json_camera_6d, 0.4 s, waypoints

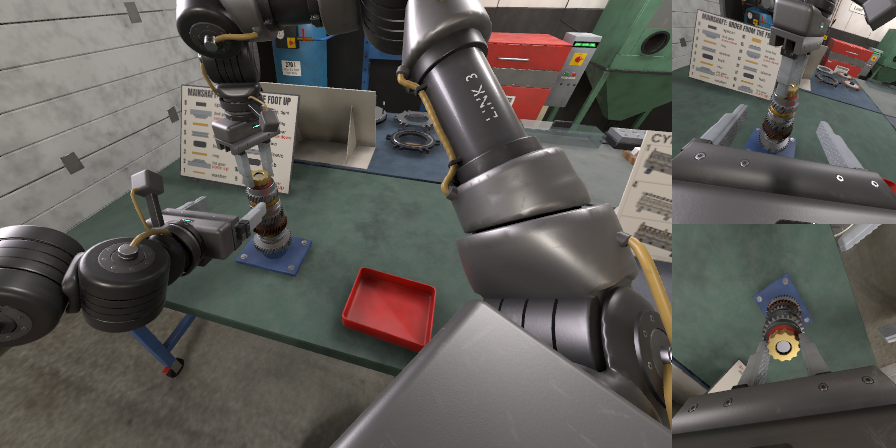R -158 -99 548, 0 75 66, -57 54 -62, 41. L -181 -29 461, 16 -43 89, 99 11 -13, 97. Head -40 41. Camera 520, 0 -75 -66
{"right": {"position": [-0.158, -0.099, 0.548], "rotation": [0.822, 0.375, -0.429, -0.570, 0.545, -0.615], "gripper": 0.041}, "left": {"position": [-0.181, -0.029, 0.461], "rotation": [0.041, -0.894, -0.446, 0.985, 0.109, -0.130], "gripper": 0.097}, "head": [-0.699, 0.722]}

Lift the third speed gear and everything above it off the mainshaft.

{"right": {"position": [-0.158, -0.099, 0.548], "rotation": [0.999, 0.020, -0.025, -0.032, 0.662, -0.749], "gripper": 0.027}, "left": {"position": [-0.180, -0.029, 0.461], "rotation": [0.041, -0.894, -0.446, 0.985, 0.110, -0.130], "gripper": 0.097}, "head": [-0.699, 0.722]}
